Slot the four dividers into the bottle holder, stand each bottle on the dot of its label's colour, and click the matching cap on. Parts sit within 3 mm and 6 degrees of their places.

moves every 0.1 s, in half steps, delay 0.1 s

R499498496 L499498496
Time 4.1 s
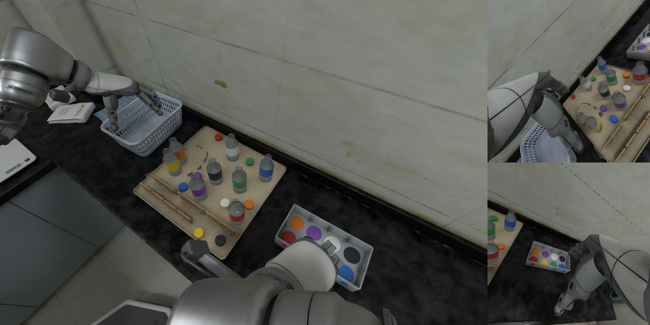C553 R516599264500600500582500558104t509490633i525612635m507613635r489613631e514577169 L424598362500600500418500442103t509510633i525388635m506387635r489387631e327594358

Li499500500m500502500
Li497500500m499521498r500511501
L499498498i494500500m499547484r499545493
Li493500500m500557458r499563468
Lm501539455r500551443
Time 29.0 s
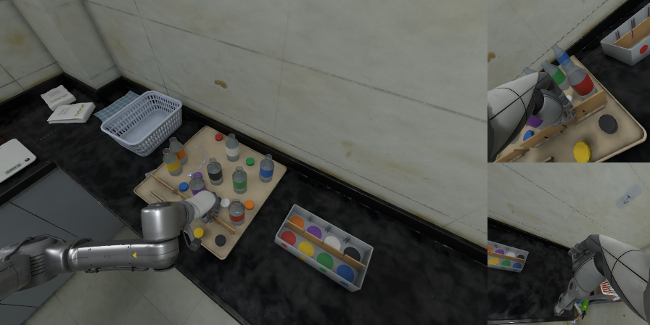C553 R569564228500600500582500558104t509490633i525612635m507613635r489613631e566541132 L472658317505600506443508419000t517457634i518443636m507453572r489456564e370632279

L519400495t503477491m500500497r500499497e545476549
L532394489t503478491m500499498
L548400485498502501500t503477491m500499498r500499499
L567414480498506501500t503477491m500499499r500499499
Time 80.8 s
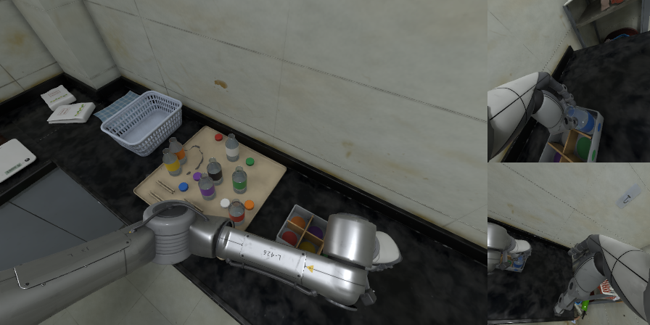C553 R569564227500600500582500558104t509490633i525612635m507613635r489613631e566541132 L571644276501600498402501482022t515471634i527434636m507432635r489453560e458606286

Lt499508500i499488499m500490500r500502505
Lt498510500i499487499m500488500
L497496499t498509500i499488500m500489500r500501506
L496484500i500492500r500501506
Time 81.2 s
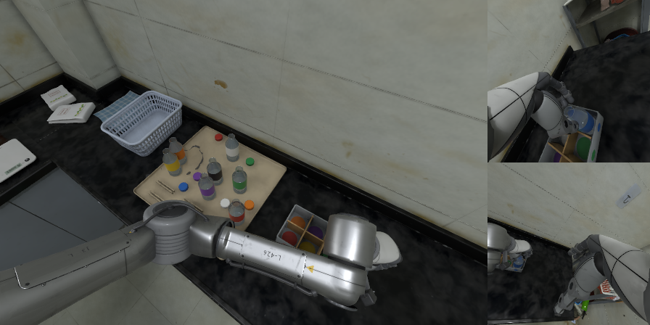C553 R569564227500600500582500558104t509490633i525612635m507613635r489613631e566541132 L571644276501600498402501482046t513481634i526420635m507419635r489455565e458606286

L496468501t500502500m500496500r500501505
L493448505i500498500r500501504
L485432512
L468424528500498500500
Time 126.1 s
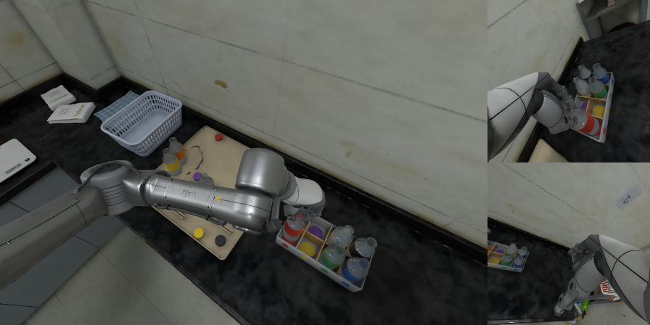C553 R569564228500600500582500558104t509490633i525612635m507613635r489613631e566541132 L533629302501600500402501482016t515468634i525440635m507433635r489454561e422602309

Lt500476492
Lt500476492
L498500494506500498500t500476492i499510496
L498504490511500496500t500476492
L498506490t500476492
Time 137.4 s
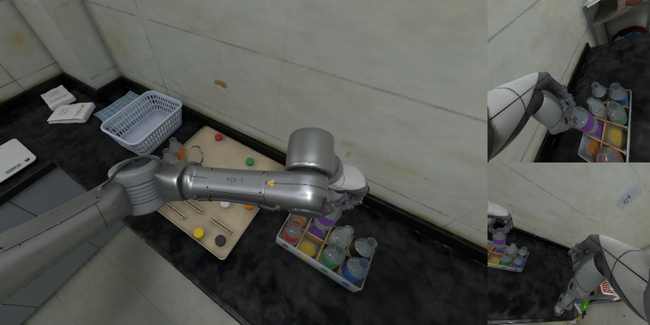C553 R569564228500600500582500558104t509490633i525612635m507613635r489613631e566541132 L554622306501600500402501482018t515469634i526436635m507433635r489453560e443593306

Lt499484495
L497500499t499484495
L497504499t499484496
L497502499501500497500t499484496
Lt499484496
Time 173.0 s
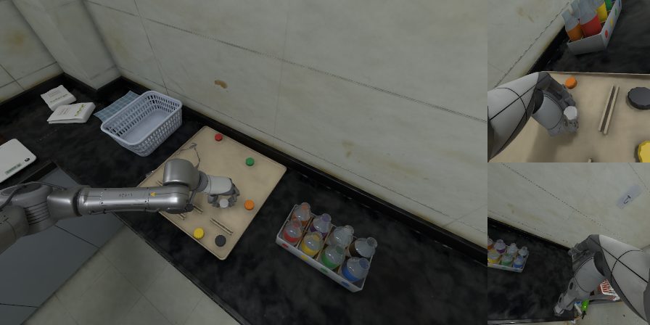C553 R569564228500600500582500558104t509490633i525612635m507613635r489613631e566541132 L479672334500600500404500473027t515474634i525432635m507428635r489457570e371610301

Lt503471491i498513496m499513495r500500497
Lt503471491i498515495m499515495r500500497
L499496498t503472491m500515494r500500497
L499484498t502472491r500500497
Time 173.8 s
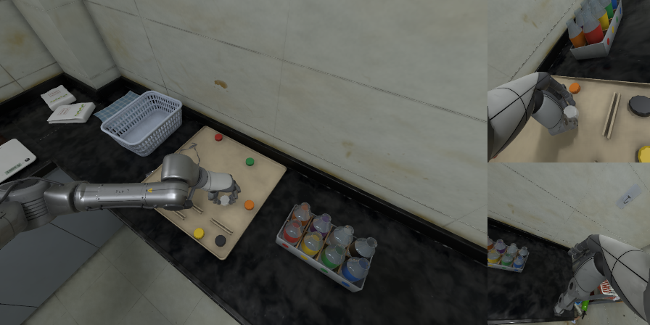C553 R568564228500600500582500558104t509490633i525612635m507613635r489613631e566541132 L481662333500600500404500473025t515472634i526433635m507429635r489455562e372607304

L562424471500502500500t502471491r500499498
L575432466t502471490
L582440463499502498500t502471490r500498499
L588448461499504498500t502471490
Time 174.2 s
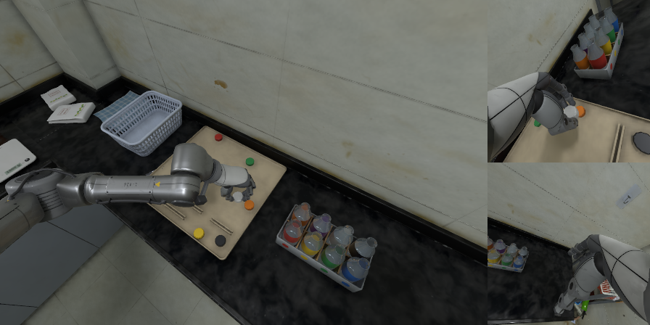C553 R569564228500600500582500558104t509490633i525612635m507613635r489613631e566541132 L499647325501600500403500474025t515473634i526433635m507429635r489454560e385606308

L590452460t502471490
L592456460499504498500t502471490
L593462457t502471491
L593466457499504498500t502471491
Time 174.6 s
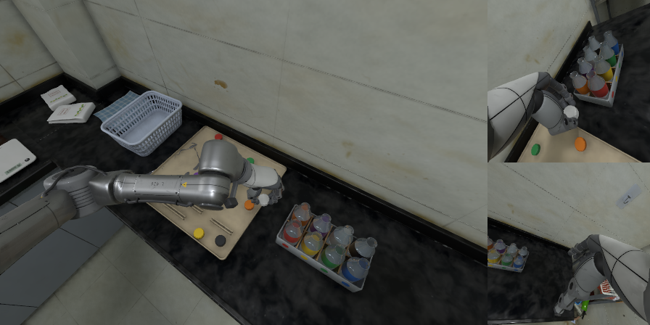C553 R569564228500600500582500558104t509490633i525612635m507613635r489613631e566541132 L517639318501600499403500476025t515472634i526433635m507429635r489453560e405606309

L593466459t502471490
L593468459499504498500t502471490
L595468458501504497500t502471490
L595472458501504497500t502471490
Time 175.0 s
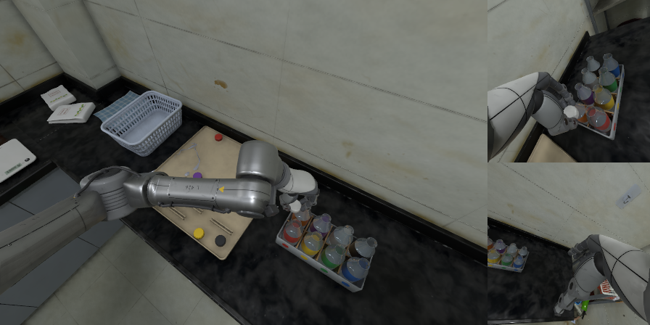C553 R569564228500600500582500558104t509490633i525612635m507613635r489613631e566541132 L538633310501600498402501479025t515472634i526433635m507429635r489453560e426604307

L595476458t502471490
L595484456500502496500t502471491
L591492458500502496500t502471491
L577508465501502497500t502471490
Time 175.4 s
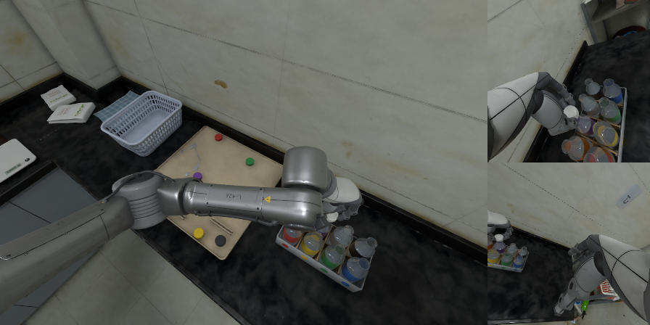C553 R569564228500600500582500558104t509490633i525612635m507613635r489613631e566541132 L559630301502600498402502481025t515473634i526433635m507429635r489453560e446600300

L559522475t502471490
L533528485t502471490
L510526494t502471490
L498518501499500498500t502471490
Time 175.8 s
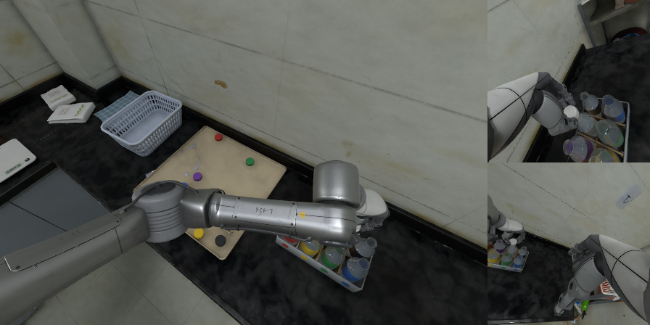C553 R569564227500600500582500558104t509490633i525612635m507613635r489613631e566541132 L568635297502600498402502482025t515472634i526433635m507429635r489453560e454601294

Lt502471491
Lt502471491
Lt502471491
Lt502471490
Lt502471490
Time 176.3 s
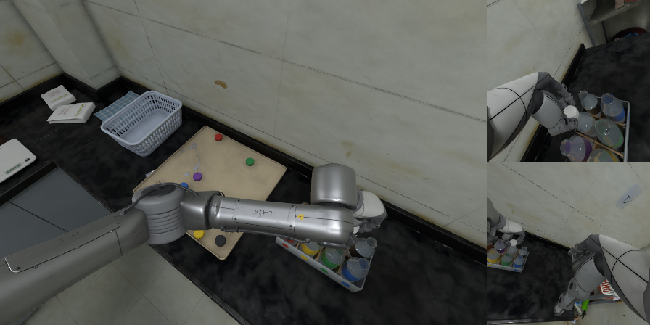C553 R569564227500600500582500558104t509490633i525612635m507613635r489613631e566541132 L568636297503600498402502482025t515473634i526433635m507429635r489453560e454601294

L496498500t502471490
L494498502t502471490
Lt502471491
Lt502471491
L497498499t502471491
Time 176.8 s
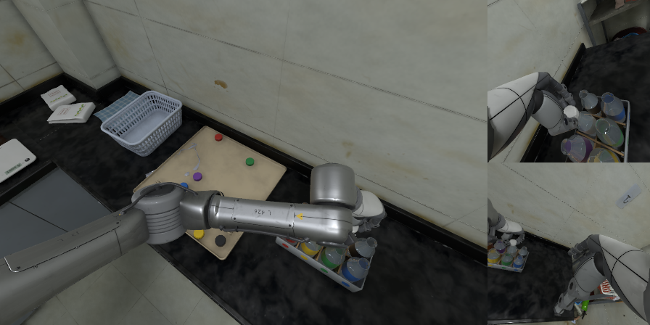C553 R569564227500600500582500558104t509490633i525612635m507613635r489613631e566541132 L567636298503600498402502482025t515473634i526433635m507429635r489453560e453601294

Lt502471490
L499504498t502471490
L500514496502500499500t502471490
L500518496t502471490
L499514498t502471491
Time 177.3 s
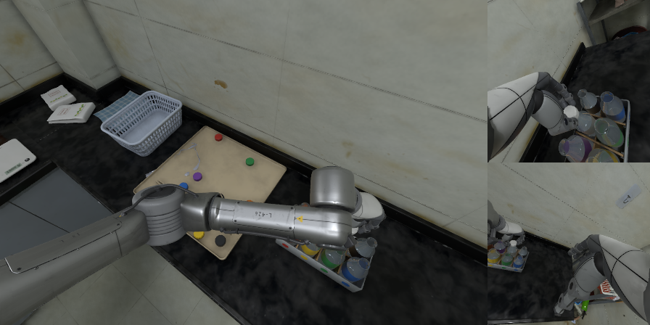C553 R569564227500600500582500558104t509490633i525612635m507613635r489613631e566541132 L568639297503600499402502482025t515472634i526433635m507429635r489453560e454602293

L497510499500500500500t502471491
L497510499t502471491
L497512499t502471490
L497514499t502471490
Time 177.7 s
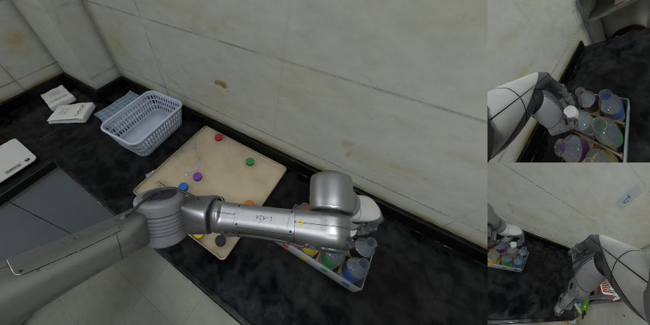C553 R569564227500600500582500558104t509490633i525612635m507613635r489613631e566541132 L568642297503600499402502482025t515473634i526433635m507429635r489453560e454603292

L497516499t502471490
L496516501t502471490
L496516501t502472491
Lt502472491
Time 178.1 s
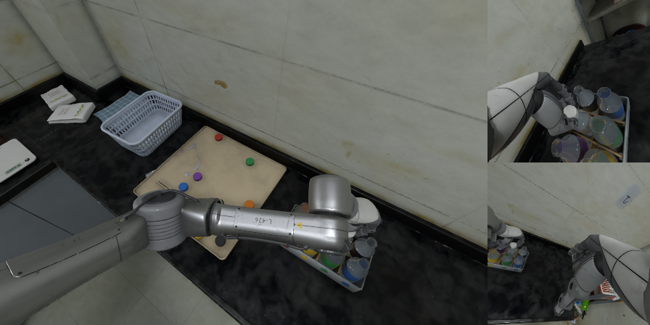C553 R568563227500600500582500558104t509490633i525612635m507613635r489613631e566541132 L568643297503600499402503482025t515472634i526434635m507429635r489453560e453604292

Lt502471491
Lt502471491
Lt502471491
L496510500t501485497i498507498m500507498
L496502500t500499500i500500501m500501500
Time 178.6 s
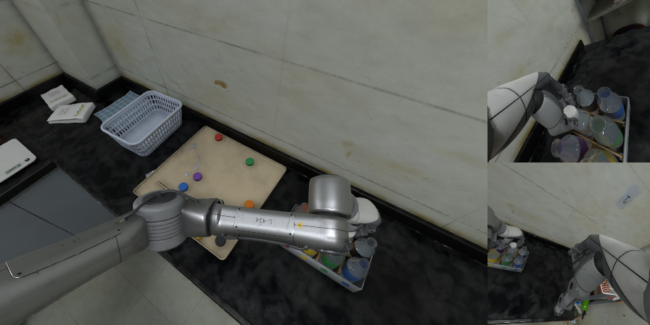C553 R569564227500600500582500558104t509490633i525612635m507613635r489613631e566541132 L568643297503600499402503482025t515473634i526434635m507429635r489453560e454604292

L496500501t500500499i500499500m500499500
Lt500500499
Li500499499m500499500
Lt500501500m500499500
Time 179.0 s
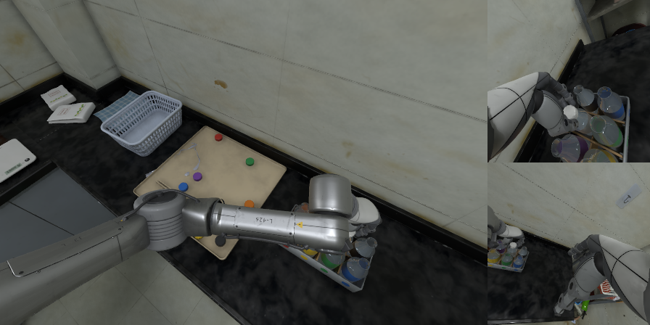C553 R569564228500600500582500558104t509490633i525612635m507613635r489613631e566541132 L568643297503600499402502482029t514475634i526432635m507427635r489453560e453604292

Lt499504500i500495500m500495500
Lt499507500i500489500m500491499r500502505
Lt499508500i499486500m500490500
Lt499508500i499487500m500490500r500501506
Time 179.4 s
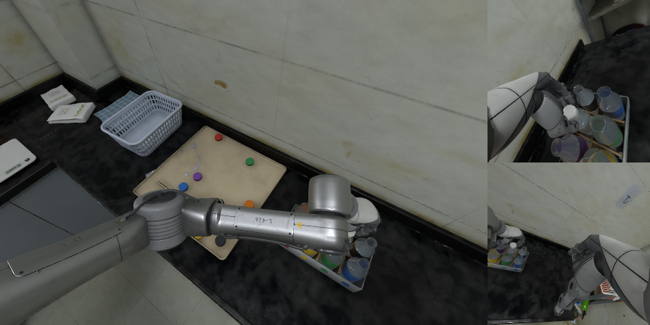C553 R569564227500600500582500558104t509490633i525612635m507613635r489613631e566541132 L568643297503600499402502482042t514480634i526423635m507420635r489454563e453604292

L497488499i500492500r500501506
L497474499t500502500i500496500r500501505
L492460507
L480450521r500501502
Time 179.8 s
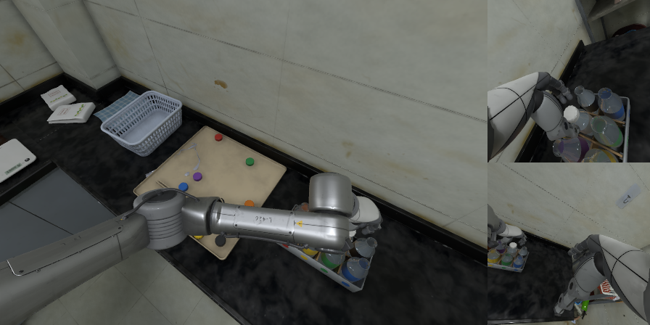C553 R569564227500600500582500558104t509490633i525612635m507613635r489613631e566541132 L568640297503600499402502482057t513486634i526413635m507412635r489456570e453603293

L463454543e477474535
L445470567
L434490582
L429504586501498502500
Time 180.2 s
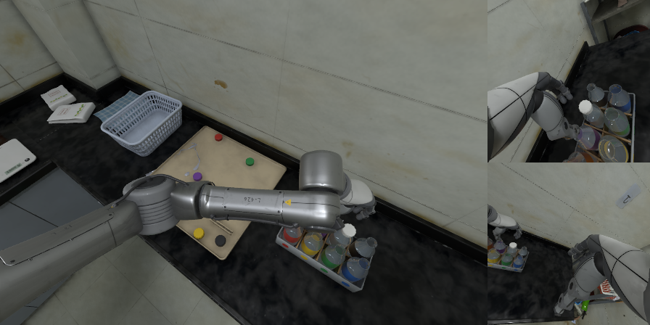C553 R569564227500600500582500558104t509490633i525612635m507613635r489613631e566541132 L559632308503600499402503482057t513486634i526413635m507412635r489457571e444599302

L431512586
L432518585
L434520582499498503500
L434522582
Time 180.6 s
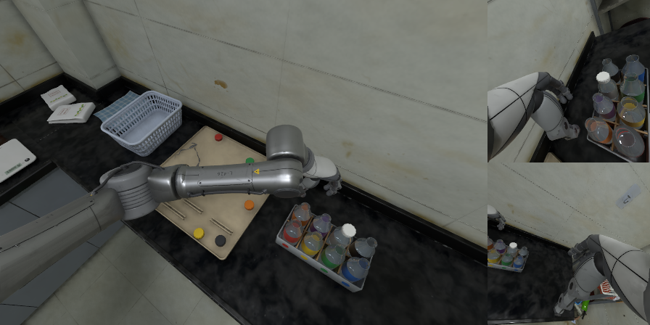C553 R569564228500600500582500558104t509490633i525612635m507613635r489613631e566541132 L543636329502600499402501481057t513486634i526413635m507412635r489457571e431599308

L432524583
L432524583502498499500
L434526582
L434526582501498502500
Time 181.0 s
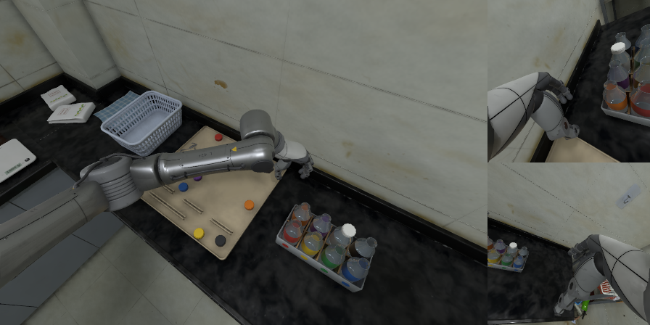C553 R569564228500600500582500558104t509490633i525612635m507613635r489613631e566541132 L530641345502600500402501480057t513486634i526413635m507412635r489457571e421598311

L434528582
L435528581501498502500
L437530579
L436532577503498501500
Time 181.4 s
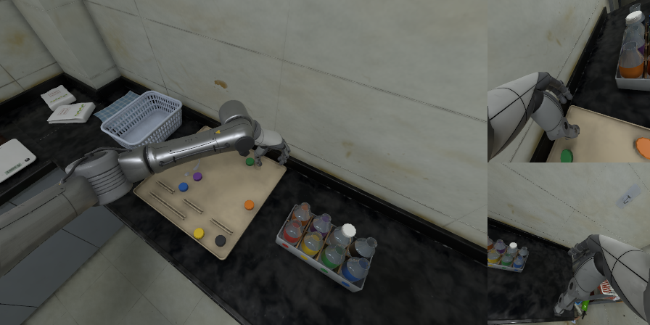C553 R569564228500600500582500558104t509490633i525612635m507613635r489613631e566541132 L516648363500600499402500479057t513486634i526413635m507412635r489457571e416596313

L440534571
L450534558
L465530542
L479524523
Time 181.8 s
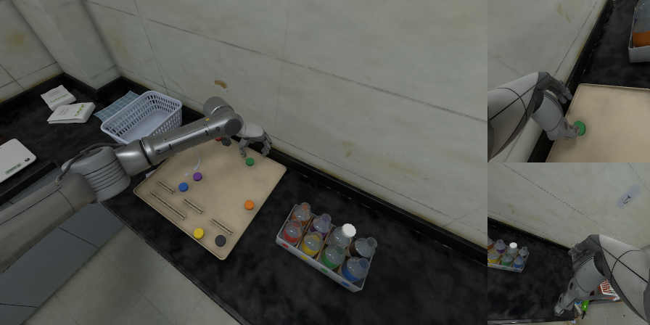C553 R568564228500600500582500558104t509490633i525612635m507613635r489613631e566541132 L504656378500600499402500478057t513486634i526413635m507412635r489457571e417595314

L488516509
hold
L497498499
hold
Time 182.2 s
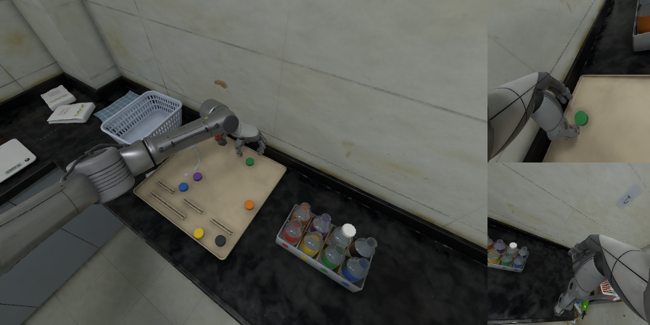C553 R569564228500600500582500558104t509490633i525612635m507613635r489613631e566541132 L502660381500600500402500478057t513486634i526413635m507412635r489457571e418595313

hold
L500510494t501496500i500504500m500503500
L498524494500498500500t501495500i500505500m500505500
L498540494t501495500i500505500
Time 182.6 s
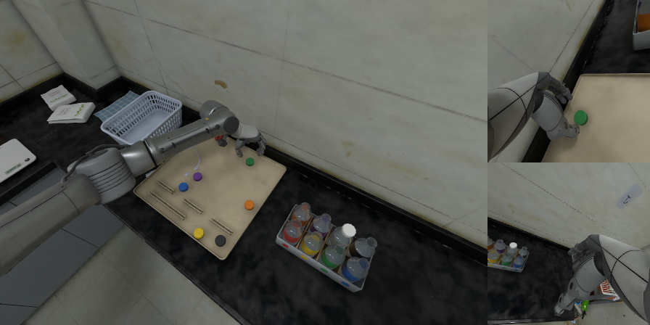C553 R569564228500600500582500558104t509490633i525612635m507613635r489613631e566541132 L502662380500600500403500478051t513483634i526416635m507415635r489457571e419596313

L498548494t501496500i500505500m500505500
L499540496i500505500m500505500
L499526496t500497500i500504500m500505500
L499510496t500497500i500504500m500505500
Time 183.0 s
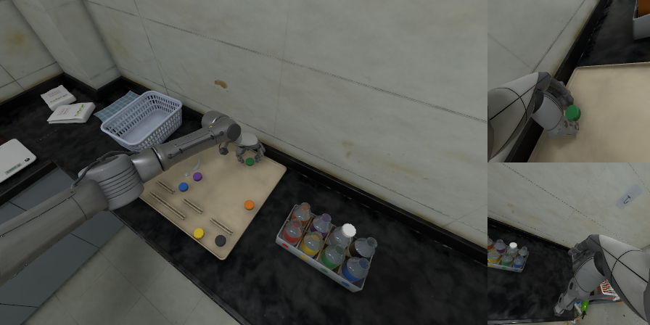C553 R569564228500600500582500558104t509490633i525612635m507613635r489613631e566541132 L502671380500600500403500477041t514479634i526422635m507421635r489457571e425598310

Li500504500m500504500
Lt500497500i500504500m500504500
L498496494t500497500i500504500m500504500
Lt500497500i500504500m500504500
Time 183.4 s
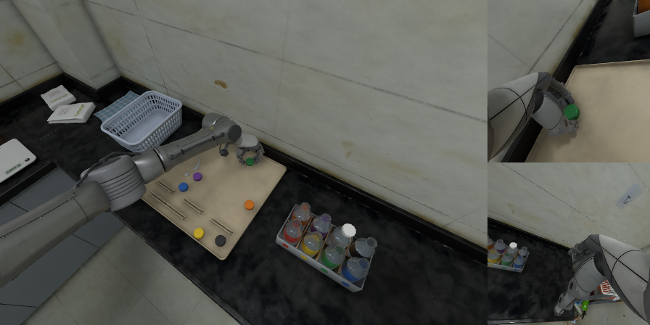C553 R569564228500600500582500558104t509490633i525612635m507613635r489613631e566541132 L502672380500600500403500477031t514475634i526428635m507427635r489457571e425598310

Lt500497500i500504500m500504500
Lt500501500i500504500m500499500
Lt500500501i500499500m500501500
Lt501489498i499504499m500505498r500500499
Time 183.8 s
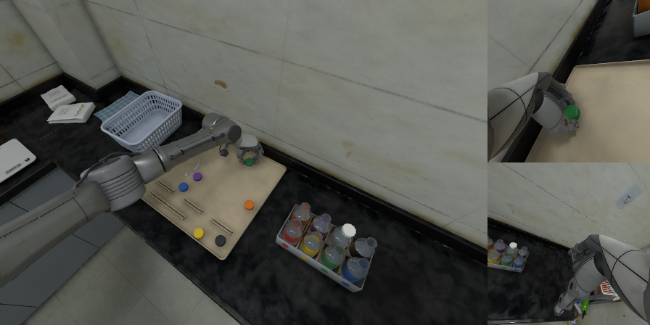C553 R569564228500600500582500558104t509490633i525612635m507613635r489613631e566541132 L502672380500600500403500477031t514476634i526430635m507428635r489457571e425598310

Lt502478494i499508497m500510496r500500497
Lt502480494i499509497
Lt501480495i498511497m499511496r500500497
L500494494t501480495r500500497
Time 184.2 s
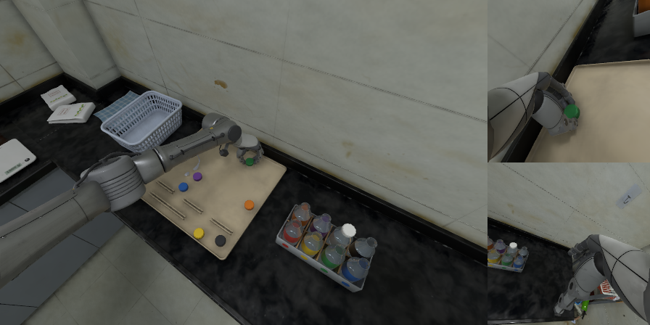C553 R569564228500600500582500558104t509490633i525612635m507613635r489613631e566541132 L502672380500600500403500477026t515473634i526431635m506429635r489457568e425598310

Lt501479495i498511497m499512496r500500497
Lt502478494r500500497
Lt502478494i498511497r500499497
Lt502477493r500499497
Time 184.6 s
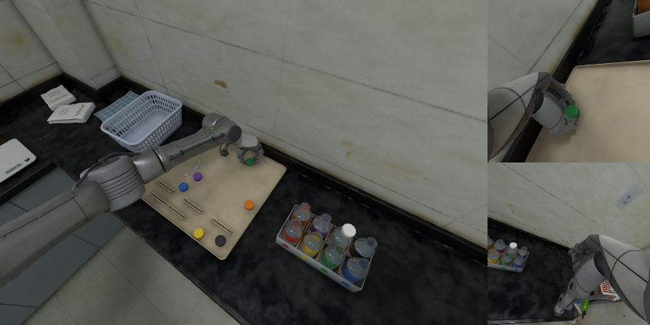C553 R569564228500600500582500558104t509490633i525612635m507613635r489613631e566541132 L502672380500600500403500477026t515473634i526431635m506430635r489456564e424599310

Lt502476493i498512496r500499497
L500490494t502476493r500499498
L500476494t501475493i498513496m500512496
L500458489t501475492r500498499e479488513
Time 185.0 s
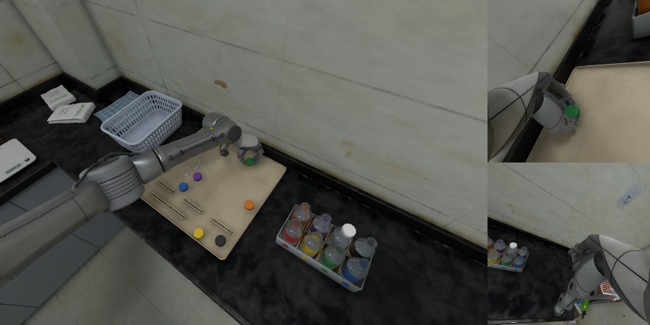C553 R569564228500600500582500558104t509490633i525612635m507613635r489613631e566541132 L502670380500600500403500477026t515473634i525431635m506430635r489455561e423599311

L507440480t501474492m500512495
L516428464t502472491i498514495m500513494
L530424445t501473491
L539430429499502498500t501473491m500513495
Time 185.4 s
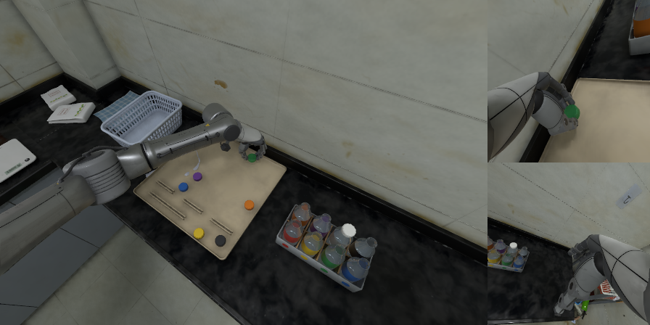C553 R568564228500600500582500558104t509490633i525612635m507613635r489613631e566541132 L506656373500600500403500477026t515473634i525431635m506430635r489453560e413596314

L543440418t501472491
L548448414497502499500t501472491
L551456411t501473491
L552460408t501472491
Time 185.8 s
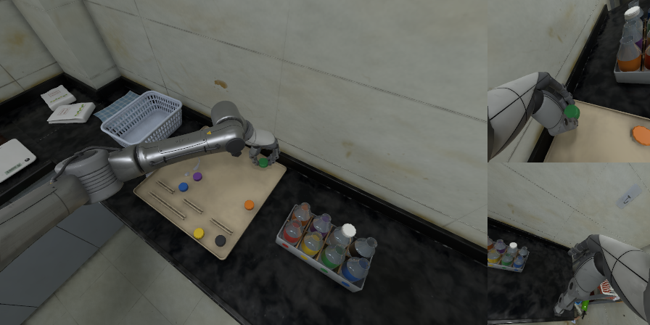C553 R569564228500600500582500558104t509490633i525612635m507613635r489613631e566541132 L518644353501600500402501478026t515473634i525431635m506430635r489453560e412597314

L551462407497502499500t501472491
L550464409t501473491
L552468408499502498500t501473491
L551470407t501473491i498513496
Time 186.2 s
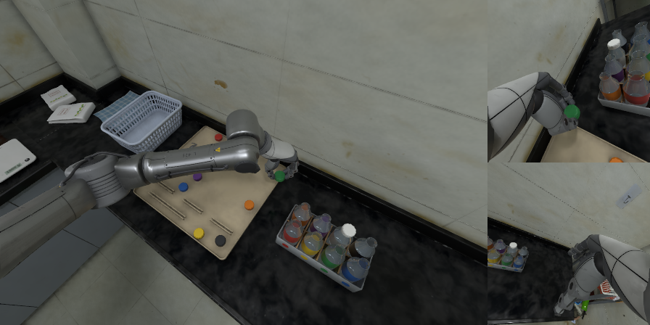C553 R569564228500600500582500558104t509490633i525612635m507613635r489613631e566541132 L528638336502600499402501479026t515473634i525431635m506430635r489453560e417599311

L553472406500502500500t500473491
L551474407500504500500t500473491
L553476406497504499500t500473491
L551478407t500473491
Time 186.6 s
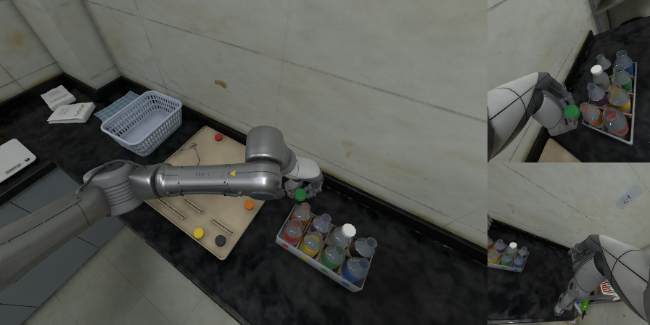C553 R569564228500600500582500558104t509490633i525612635m507613635r489613631e566541132 L540632316502600499402502481026t515472634i526431635m506430635r489453560e427602308

L553478406t500473491
L552484404499502498500t500473491
L553490406t500473491
L547502413t500473491e558506466
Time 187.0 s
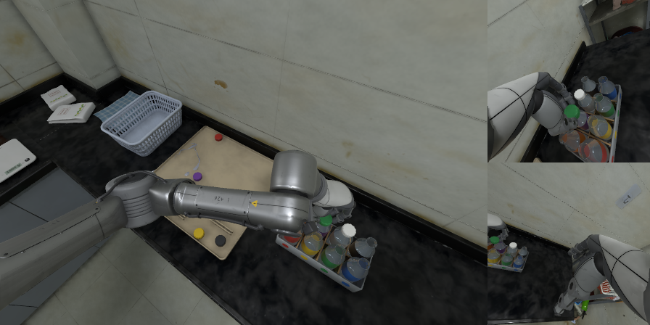C553 R569564228500600500582500558104t509490633i525612635m507613635r489613631e566541132 L552629296503600498402502482026t515472634i526431635m506430635r489453560e440603301

L539514429t500473491
L527524448t500473491
L513526473t499473491
L501522491t499473491
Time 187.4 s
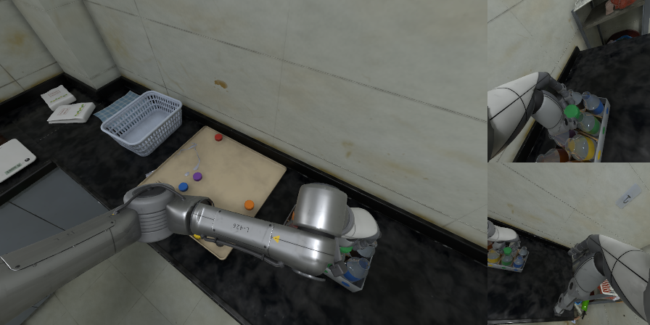C553 R569564227500600500582500558104t509490633i525612635m507613635r489613631e566541132 L559634284502600498402502482026t515472634i526431635m506430635r489453560e447606295

L497510499t499473491
Lt499473491
Lt499473491
Lt499473491
Lt499473491
Lt499473491
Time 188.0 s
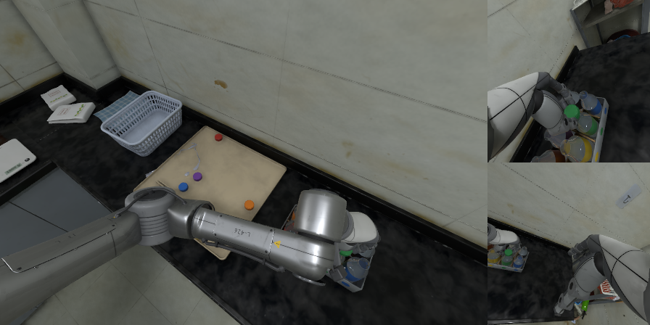C553 R569564227500600500582500558104t509490633i525612635m507613635r489613631e566541132 L559635284503600498402502482026t515472634i526431635m506430635r489453560e447607295

L496500501t499473491
L495500504t499473491
L496500501t499473491
Lt498473491
Lt498473491
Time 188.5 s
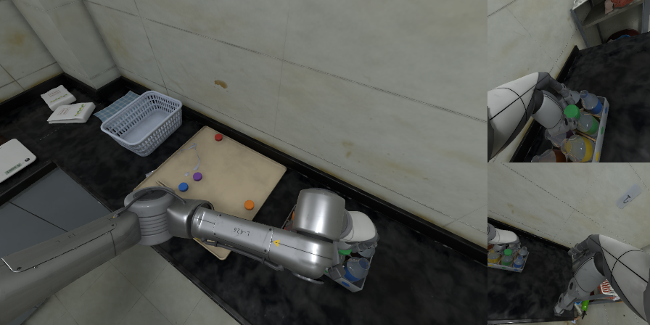C553 R569564227500600500582500558104t509490633i525612635m507613635r489613631e566541132 L558636285503600498402502482026t515472634i526431635m506430635r489453560e447607295

Lt498473491
L498506501t498473491
L499516503t498473491
L498518501t498473491
L498512501t498473491
